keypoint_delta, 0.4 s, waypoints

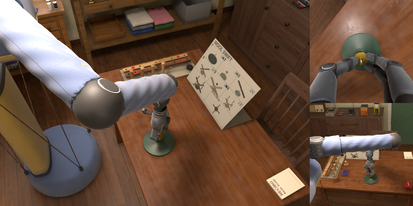R 31 1075 708, 0 100 0, 44 0 90, 19, tips 0 -21 175, 15 21 177, -15 20 177. Base. Camera 1917, 1 77 64, 100 -1 0

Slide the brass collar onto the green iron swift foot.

R500504500506499514493499487t500509496i500493498m500493498 B500500500
